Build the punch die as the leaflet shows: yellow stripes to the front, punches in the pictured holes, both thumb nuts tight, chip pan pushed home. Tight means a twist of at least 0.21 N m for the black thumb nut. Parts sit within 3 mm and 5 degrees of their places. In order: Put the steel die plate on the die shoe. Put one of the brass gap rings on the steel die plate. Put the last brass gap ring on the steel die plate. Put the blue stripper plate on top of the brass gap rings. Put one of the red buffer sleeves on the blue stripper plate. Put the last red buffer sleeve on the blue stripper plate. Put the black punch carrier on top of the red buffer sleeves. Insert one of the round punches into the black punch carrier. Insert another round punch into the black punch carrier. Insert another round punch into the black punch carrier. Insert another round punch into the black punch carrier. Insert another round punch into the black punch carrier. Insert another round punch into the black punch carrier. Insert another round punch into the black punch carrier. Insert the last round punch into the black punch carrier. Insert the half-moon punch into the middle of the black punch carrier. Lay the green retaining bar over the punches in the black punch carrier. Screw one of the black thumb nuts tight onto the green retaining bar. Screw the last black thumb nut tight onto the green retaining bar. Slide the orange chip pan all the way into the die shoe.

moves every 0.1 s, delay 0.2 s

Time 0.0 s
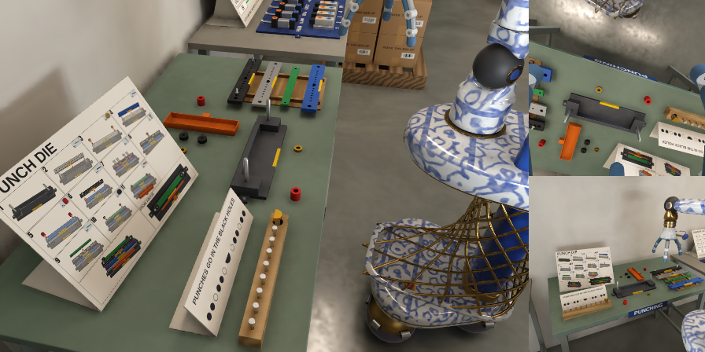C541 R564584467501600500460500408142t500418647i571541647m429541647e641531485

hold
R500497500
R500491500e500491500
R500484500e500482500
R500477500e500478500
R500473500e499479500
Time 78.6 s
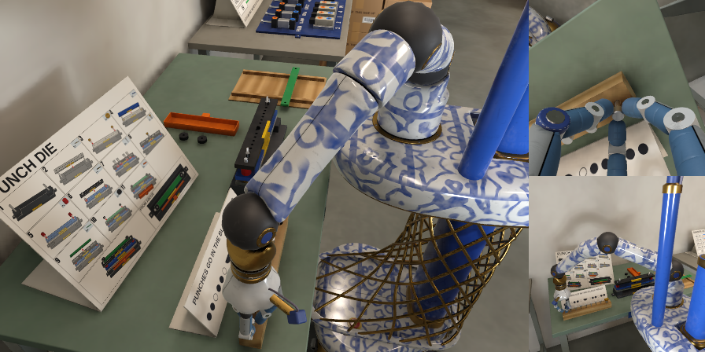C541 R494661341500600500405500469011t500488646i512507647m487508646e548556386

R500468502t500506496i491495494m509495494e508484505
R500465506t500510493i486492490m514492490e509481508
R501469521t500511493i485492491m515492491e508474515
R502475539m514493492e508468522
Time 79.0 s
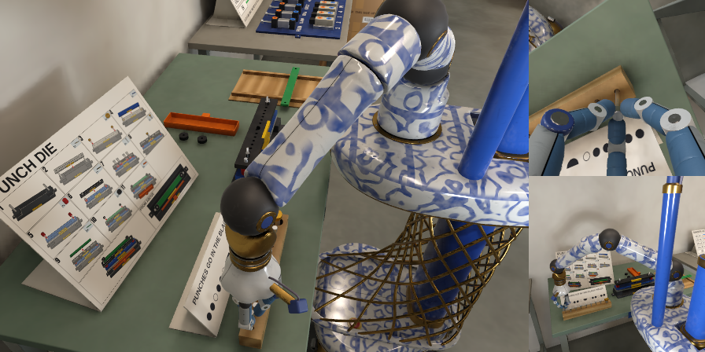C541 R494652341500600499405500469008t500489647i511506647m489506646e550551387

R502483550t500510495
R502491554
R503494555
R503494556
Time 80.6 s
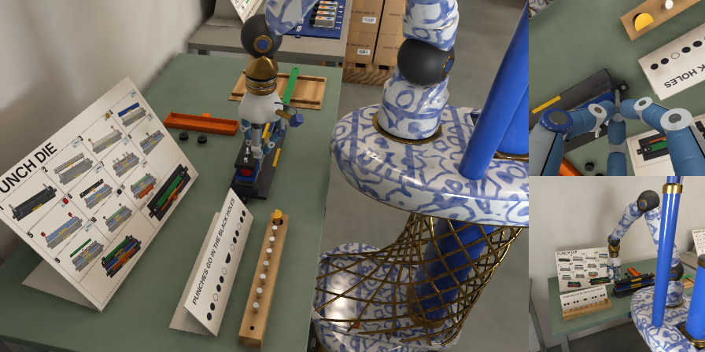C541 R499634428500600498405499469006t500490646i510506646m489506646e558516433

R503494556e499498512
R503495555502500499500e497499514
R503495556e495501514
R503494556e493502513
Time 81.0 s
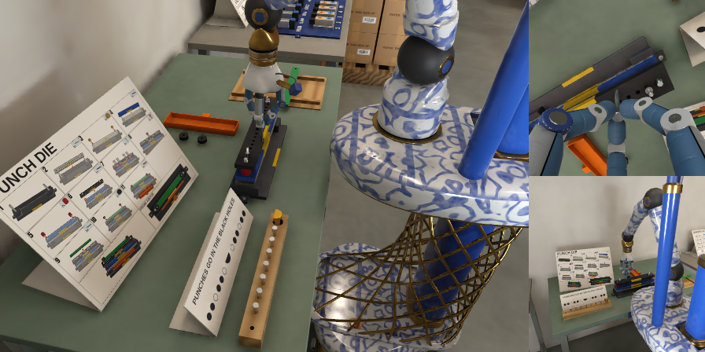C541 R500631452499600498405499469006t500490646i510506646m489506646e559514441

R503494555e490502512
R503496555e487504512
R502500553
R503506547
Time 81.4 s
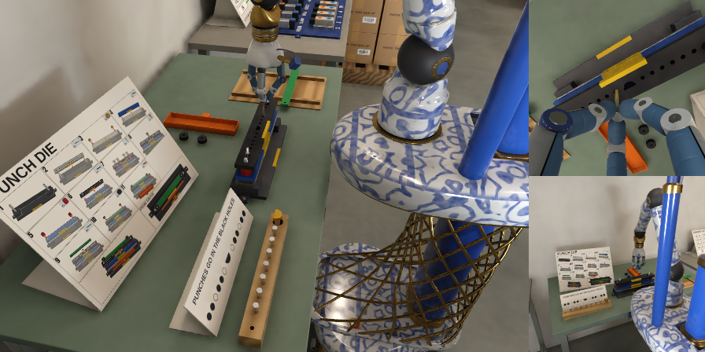C541 R502629476500600499405500469006t500490646i510506646m489506646e556514447

R502515530
R501521514
R500515504
hold
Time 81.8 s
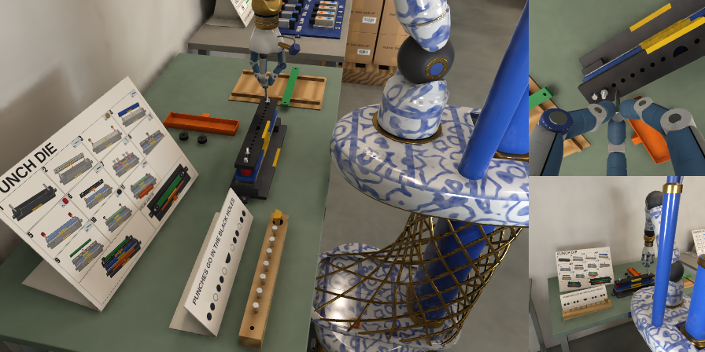C541 R503632495500600499405500469006t500490646i510506646m489506646e548518453

hold
hold
R501500499500500501500
R502501498499501502500
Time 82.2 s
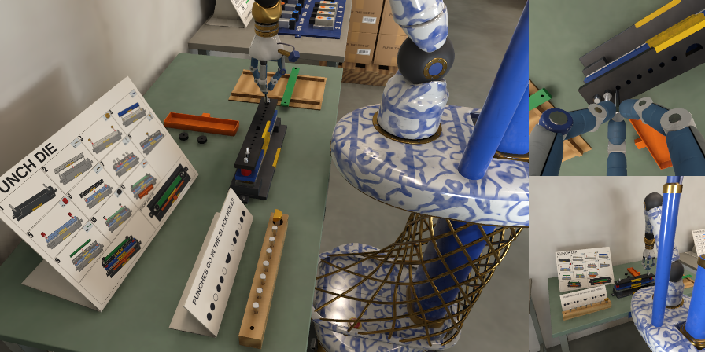C541 R503636496500600499405500469006t500490646i510506646m489506646e545519453

R502502498
R501504499
R500505500
R500506501
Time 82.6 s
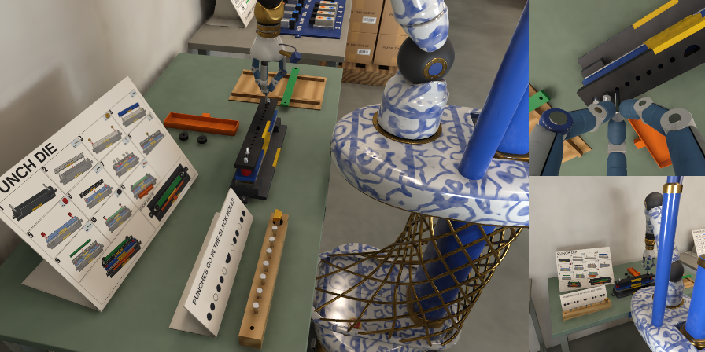C541 R503636495498600499405498470006t500490646i510506646m489506646e546519454

R500504500
R500501500
hold
hold
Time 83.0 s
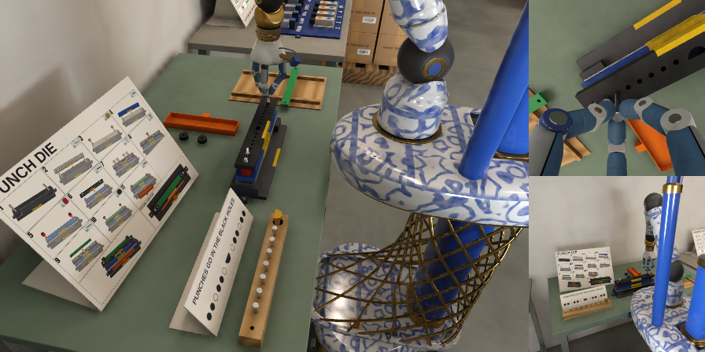C541 R503638495498600499405498470006t500490646i510506646m489506646e545520454

R500510500
R500520500
R500521500
R501517500499499501500
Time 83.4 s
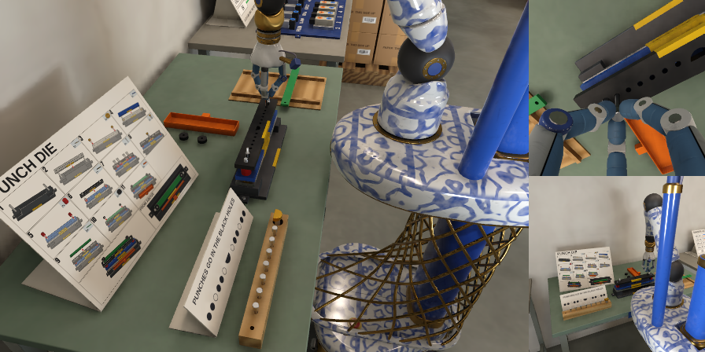C541 R503641495498600499405498470006t500490646i510506646m489506646e544520455

R501509500
hold
hold
R500501500t500508496i489494494m510495494
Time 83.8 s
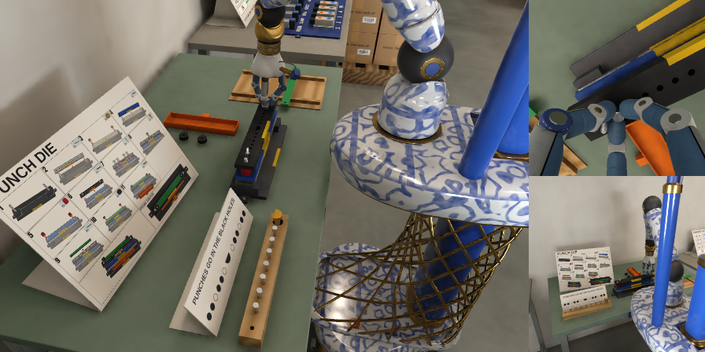C541 R503647495498600498405497469006t500490646i510506646m489506646e539523457

R500502500t500503499i496498498m504498498
Rt500499500i501500500m499500500
R500498500t500499500i501501500m499501500
R500487500t500498500i501501500m499501500
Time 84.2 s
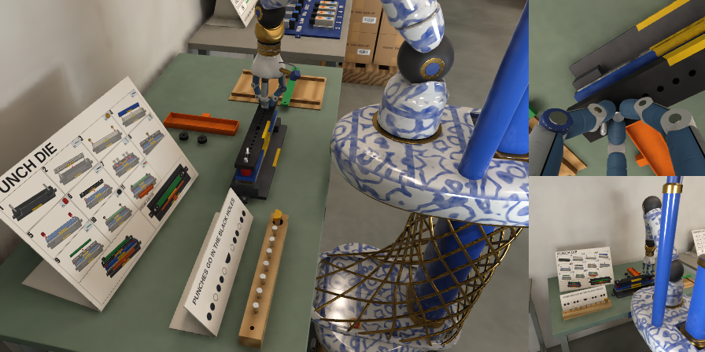C541 R503648495497600498405497469008t500490646i511506646m489506646e539523457

R500475498t500498500i502501500m498501500
R500469486t500493500i505503500m495503500e523486483
R498471472501501500500t500488500i510506500m490506500
R497484458t500487500i510506500m490506500
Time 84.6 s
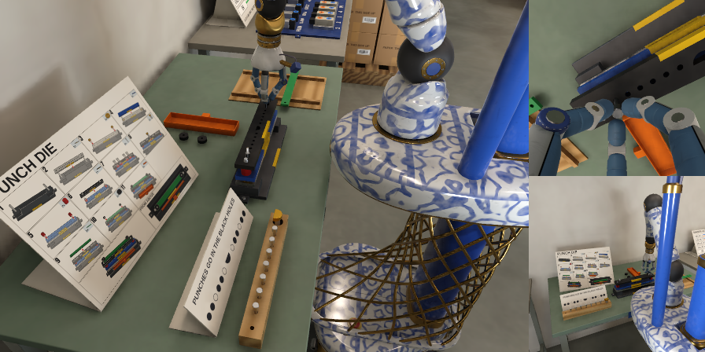C541 R503641494497600498405497469012t500487646i513507646m487508646e543521456

R497498451500500499500
R497505447t500495500
R496505447i502501500
R497505448
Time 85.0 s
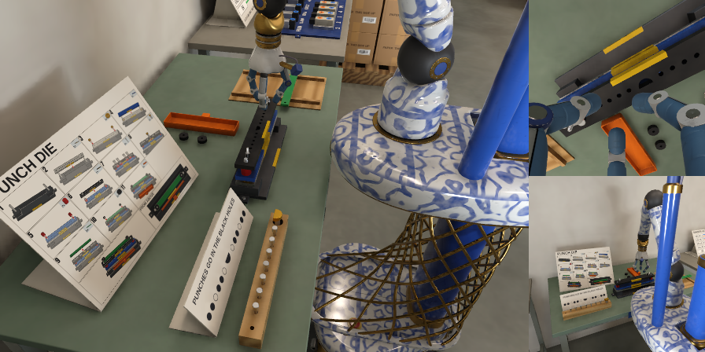C541 R502636476498600499405498470036t500474646i522513646m477513646e552516447

R498505448
R497505447
R497505447
R497505448
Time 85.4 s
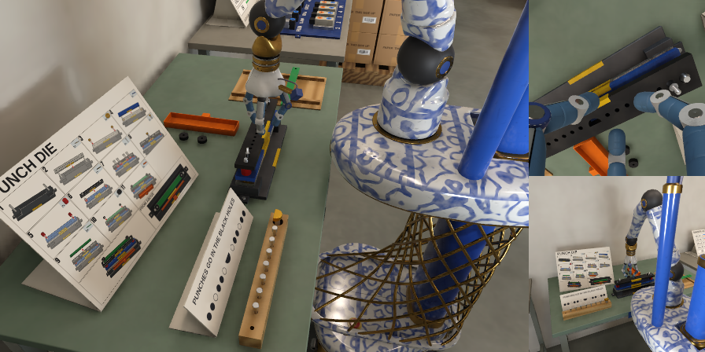C541 R501638453498600499405498470039t500472646i524514646m476514646e555516440

R498505448e500505477
R498505447
R497505447
R497505447
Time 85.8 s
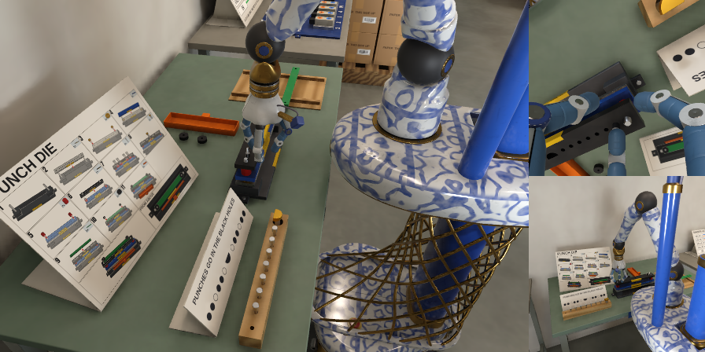C541 R500640430499600500405499470039t500472646i524514646m476514646e555517431

R497505447
R498505448
R498505449499500499500
R497505448e499515473
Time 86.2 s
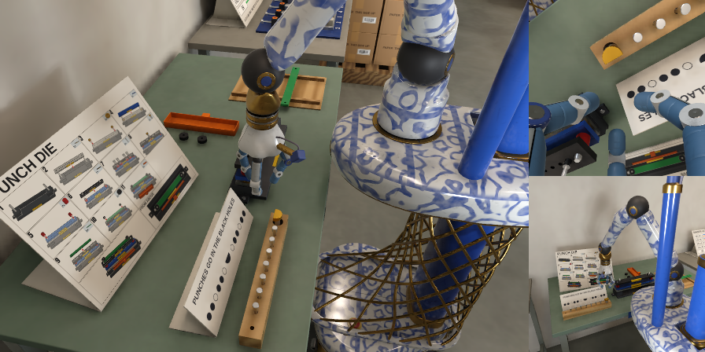C541 R499643407499600500405499470039t500472646i524514646m476514646e555521420

R497505447e501517472
R498505448
R497505449
R497505449
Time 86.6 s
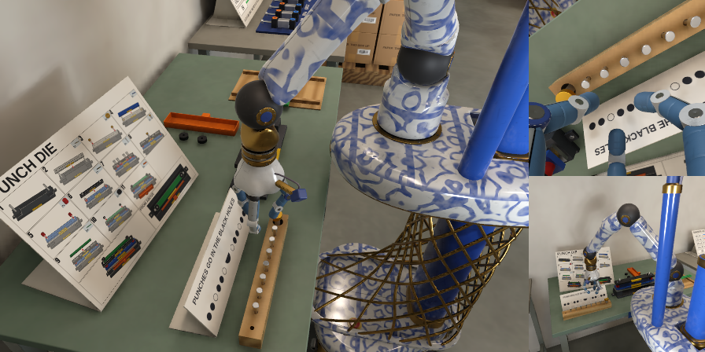C541 R498645383500600500405500470039t500472646i524514646m476514646e555528408

R498506448
R498507449
R498508452499499500500
R498514467
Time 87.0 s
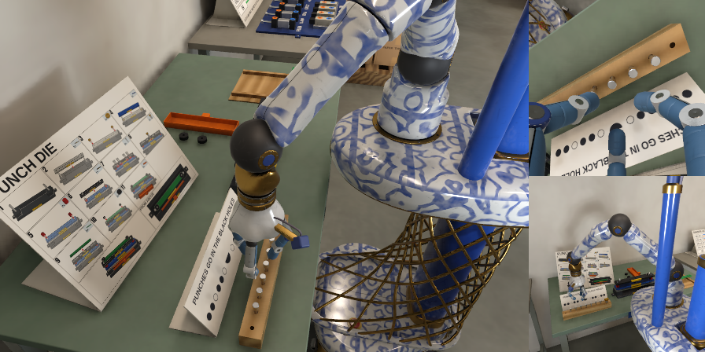C541 R497647361500600500405500470039t500472646i524514646m476514646e554537397

R498519484
R499513495
hold
hold
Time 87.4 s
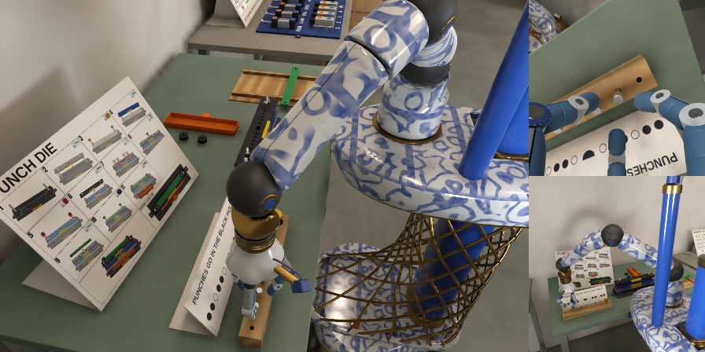C541 R496654348501600500405501469039t500472646i524514646m476514646e551548389

hold
R499487504e505493502
R500475511
R502478528
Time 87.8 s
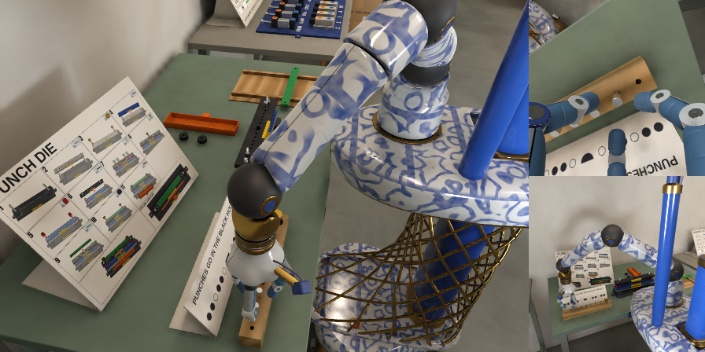C541 R496653349500600499405500469039t500472646i524514646m476514646e551548389

R502487545
R502492553
R502494555
R502495555
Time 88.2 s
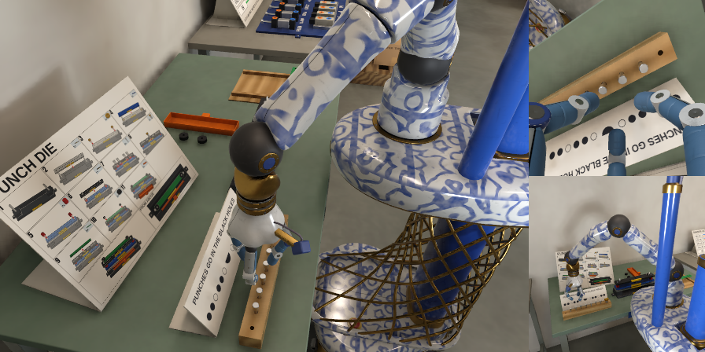C541 R497646363500600499405499469039t500472646i524514646m476514646e554538396

R502495555
R502495556e502484523
R502495555
R502495555
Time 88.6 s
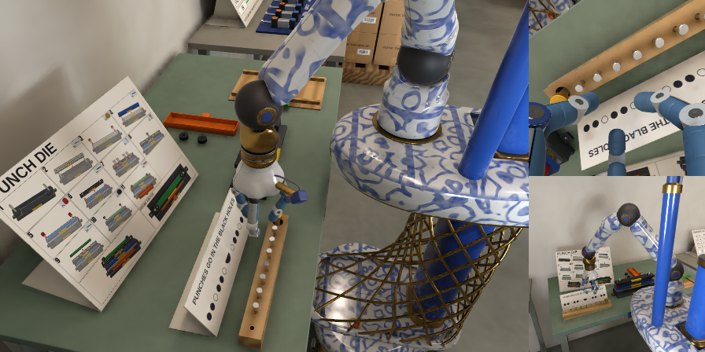C541 R498643387500600498405499469039t500472646i524514646m476514646e554528408

R502495556
R502495555
R502495555
R502495555
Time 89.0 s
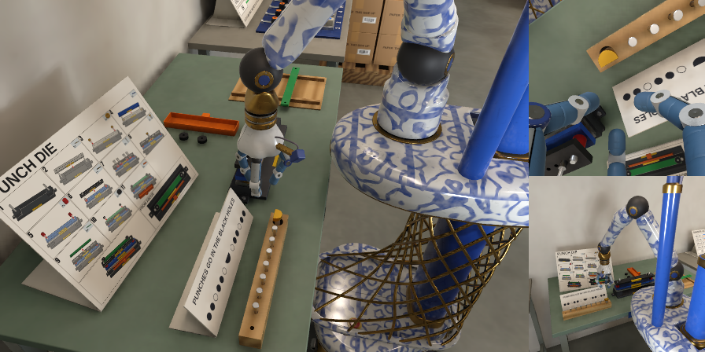C541 R499641411500600498405499469039t500472646i524514646m476514646e555521420

R502495555
R502495554
R502495554502501499500e499497516
R503495555e498498514
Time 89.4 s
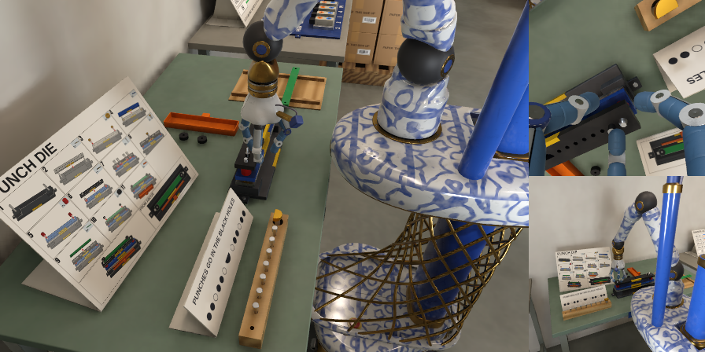C541 R500639434500600498405499469039t500472646i524514646m476514646e555517431

R502495555501500500500e497498516
R502495555
R503495555
R503495555
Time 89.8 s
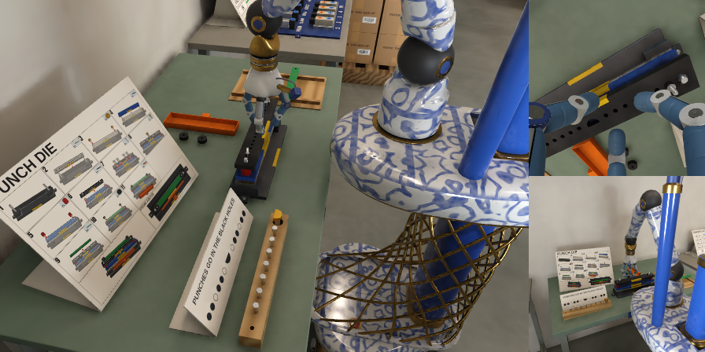C541 R501637458500600498405499469039t500472646i524514646m476514646e554516439

R502496554
R503496554501500499500
R503498551
R502508536e482509510
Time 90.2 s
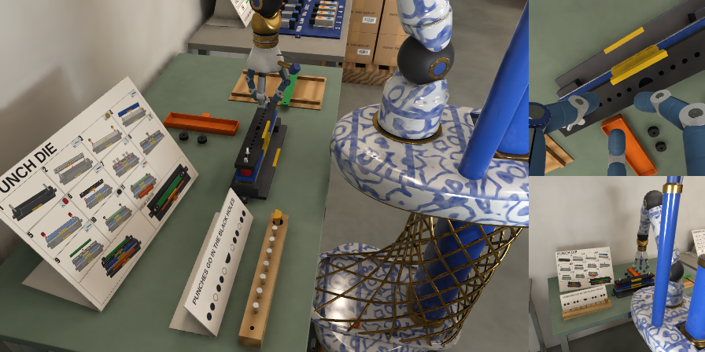C541 R502635482500600498405499469039t500472646i524514646m476514646e551517448

R501517520
R500513508
hold
hold
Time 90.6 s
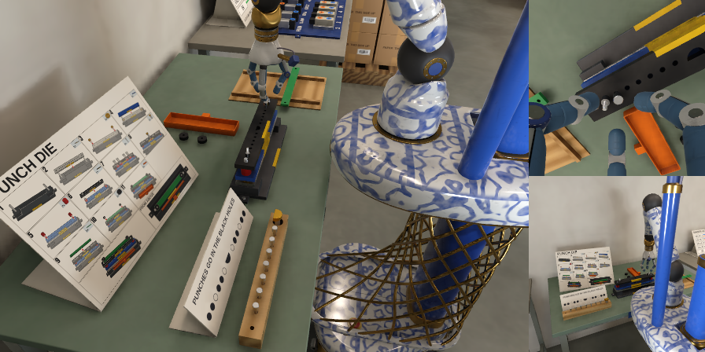C541 R503639496501600499405500469039t500472646i524514646m476514646e543520453

hold
R499504499t500502500i498499500m501499500
R500508499t500504500i496498500m503498500
R500511500t500504500
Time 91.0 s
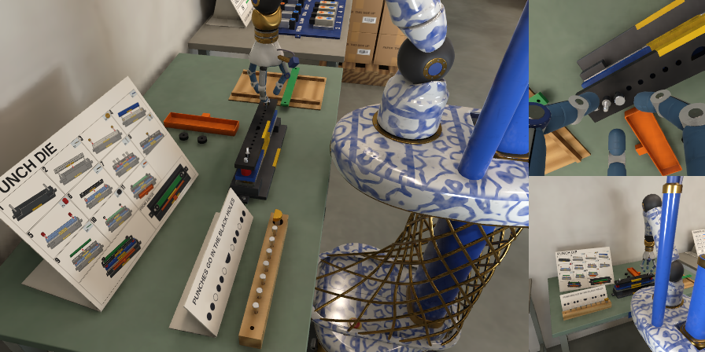C541 R503640496500600499405500469039t500472646i524514646m476514646e542521454

R500512500t500504500i496498500m503498500
R500511500t500504500i496498500m503498500
R501508500t500504500i496498500m503498500
Rt500504500i496497500m504498500
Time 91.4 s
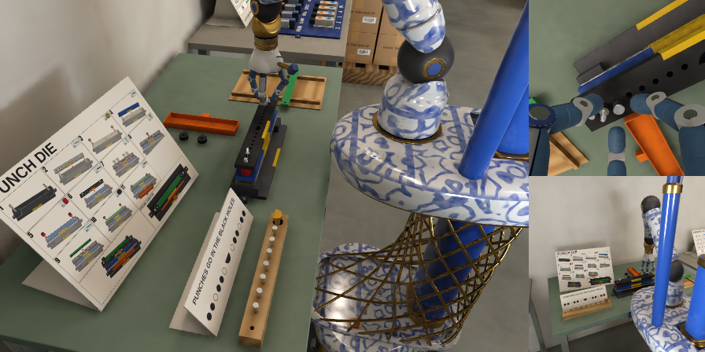C541 R502645496500600499405500470030t500477646i520512646m479512646e540523455

R500501499t500504500i496497500
Rt500504500i496497500m504498500
Rt500504500i496498500m504498500
Rt500504500i496498500
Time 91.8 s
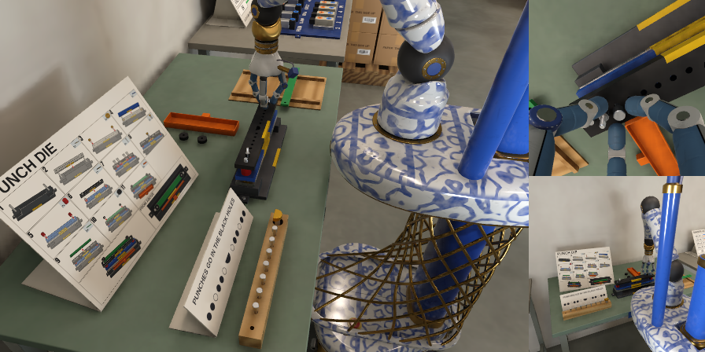C541 R503646495500600499405500470021t500482646i515509647m483510646e538524455

Rt500504500i496498500m504498500
R500498500t500504500i495497500m504498500
R500497500t500504500i495497500m504498500
Rt500504500i495497500m504498500
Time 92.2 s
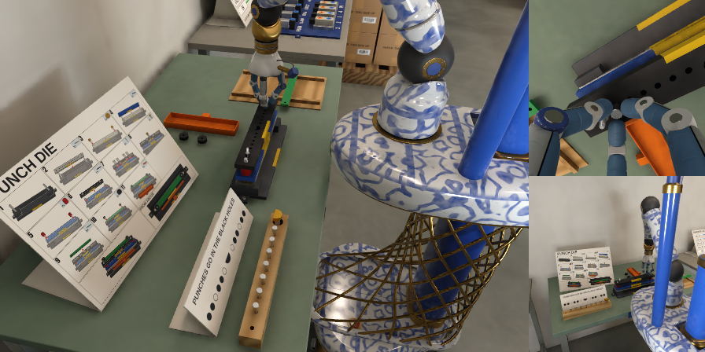C541 R503646495500600499405500470011t500487646i511506647m487508646e538524455

Rt500504500i495497499m504498500
Rt500504500m504497500
Rt500505500i497498499m504497500
Rt500497500i504502500m499500500
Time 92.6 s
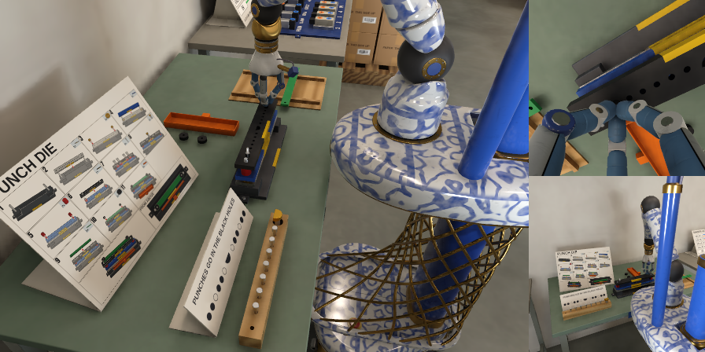C541 R503646495500600499405500470001t500491647i506504647m491505647e539523455

Rt500491499i508504499m494504499
Rt500486499i513507499m489507499
Rt500483500i515509500m485509500
hold
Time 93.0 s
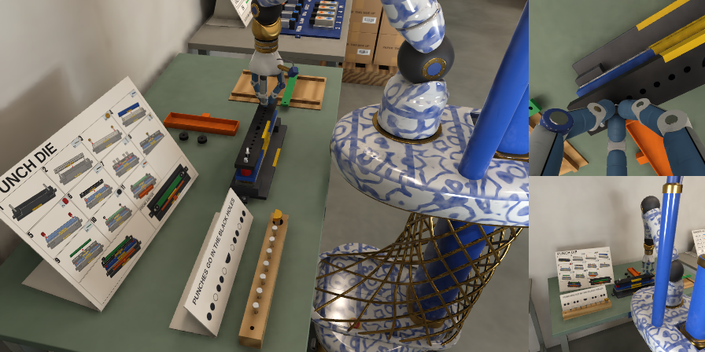C541 R503646495500600499405500470009t500487647i510506647m490506646e539523455

hold
hold
hold
R500497501
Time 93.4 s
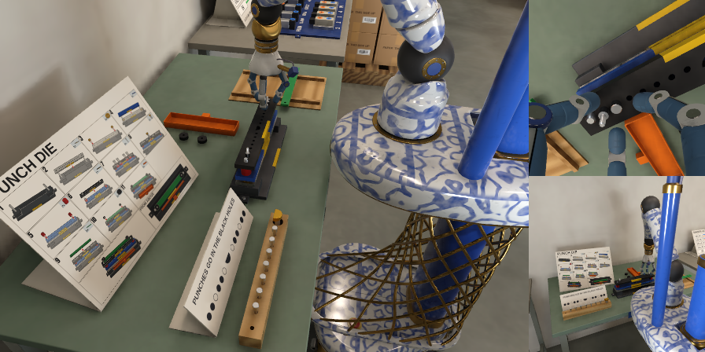C541 R503646495500600499405500470039t500472647i523514647m477514647e539523455

R500487500
R500476497
R499474484
R498479468
R497490456500500500500
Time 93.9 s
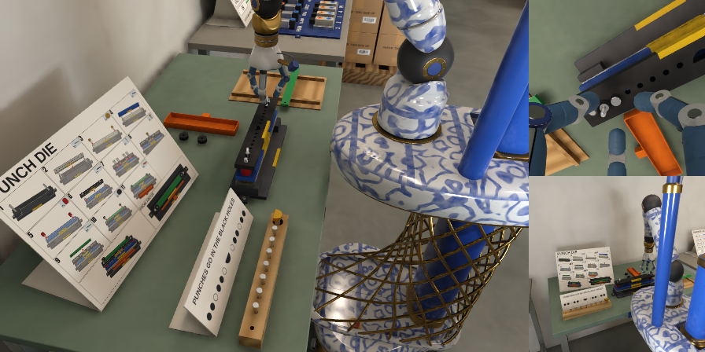C541 R503640495500600499405500469039t500472647i524514647m476514647e543521454

R497500450
R497505448
R497506448
R498505448e506500481
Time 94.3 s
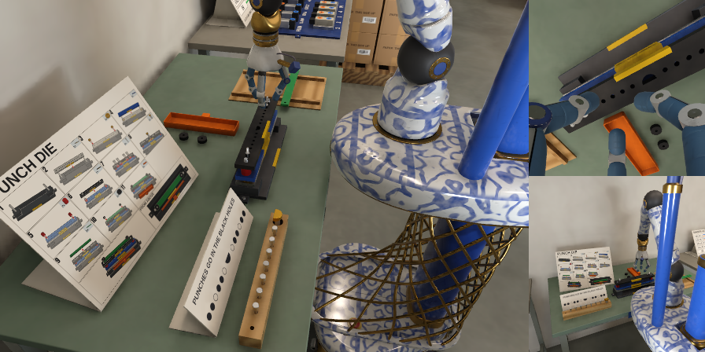C541 R502635478500600500405500469039t500472647i524514647m476514647e551516447

R498505448
R497505448
R497505448
R498505448499500501500
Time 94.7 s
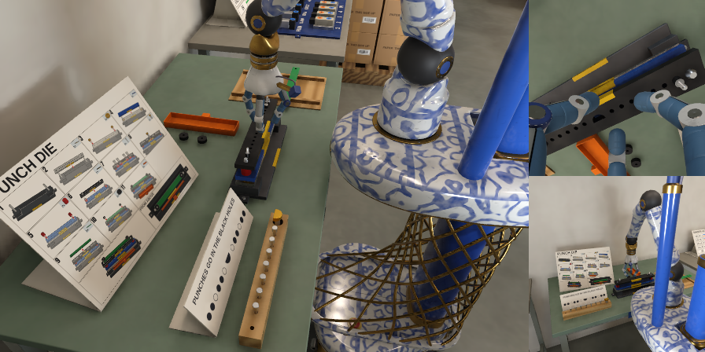C541 R501638455500600500405500470039t500472647i524514647m476514647e554516439

R498505448
R498505448
R497505448e499508475
R497505447
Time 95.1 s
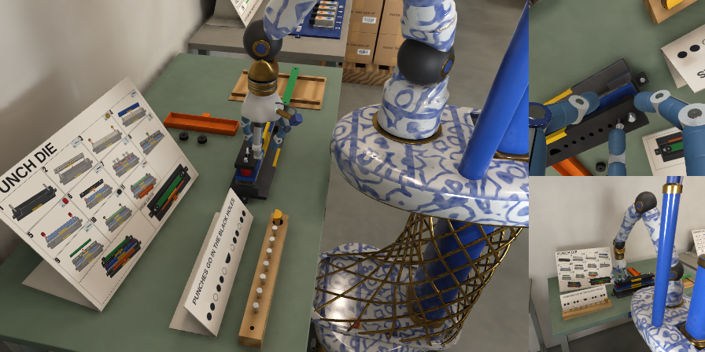C541 R500640432500600500405500470039t500472647i524514647m476514647e555518430

R498505448
R498506449
R498506449
R498505448
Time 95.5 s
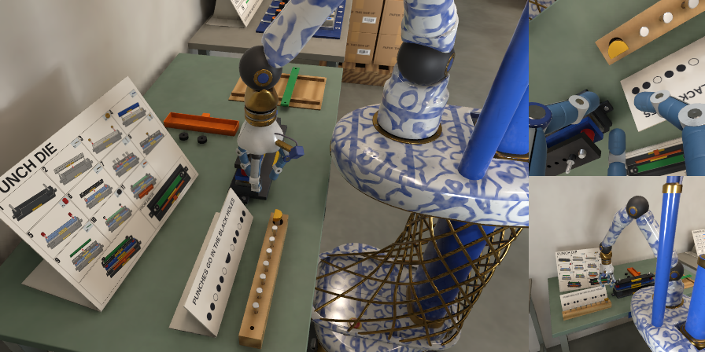C541 R499642409500600500405500470039t500472647i524514647m476514647e555522419

R498505448
R498505449e500518474
R498505448e501520473
R498505449e499521475
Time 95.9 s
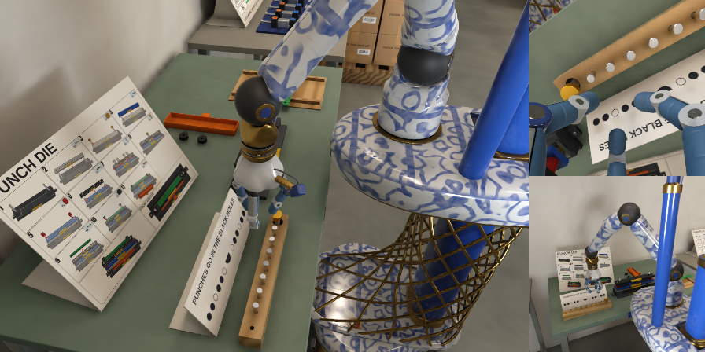C541 R498645386500600501405500470039t500472647i524514647m476514647e554528408

R498506448e498522476
R498507449e497524477
R497509453e496526479
R498514468e495523484
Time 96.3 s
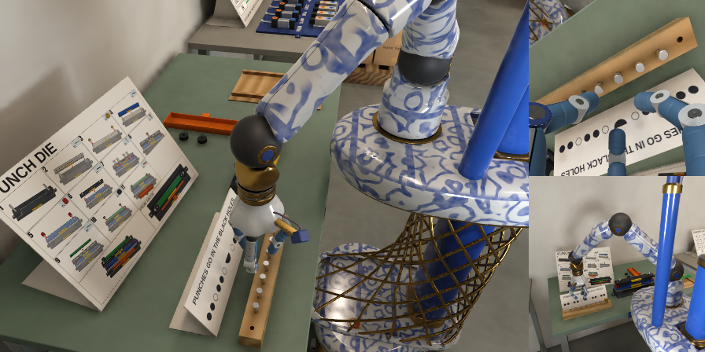C541 R497647363500600501405501470039t500472647i524514647m476514647e554538396

R499518484e495517489
R499513495e497508495
Re499502499
R500500501499500500500
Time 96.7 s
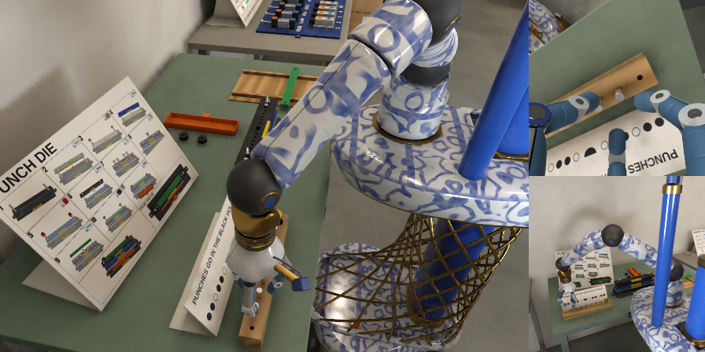C541 R496653349500600501405501470039t500472647i524514647m476514647e552548388

hold
Rt500503500i497498500m502498500
R500503501t500506500i495497500m504497500
R500507501m504497500
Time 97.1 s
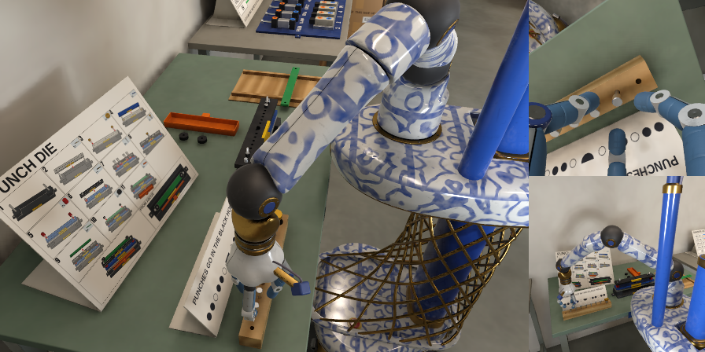C541 R496654348500600500405500470039t500472647i524514647m476514647e552549388

R500511501t500506500i495497500m505497500
R500512500t500506500i495497500m505498500
R500511500t500505500i495497500m505498500
R500508500t500506500i495497500m505497500
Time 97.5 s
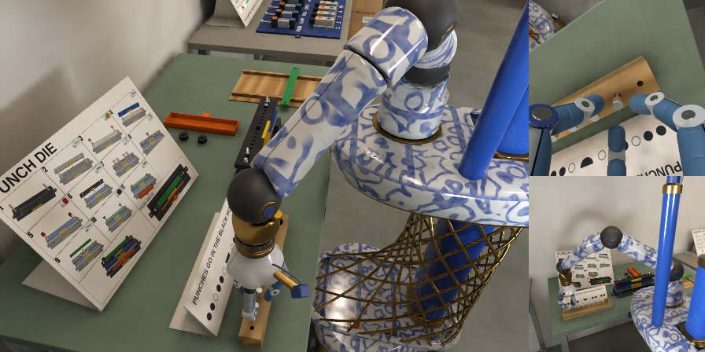C541 R496657349500600500405500470028t500478647i519511647m480511647e551550388

R500504500t500506500i495497500m505497500
Rt500506500i495497500m505497500
Rt500506500i495497500m505497500
Rt500506500i494497500m505497500
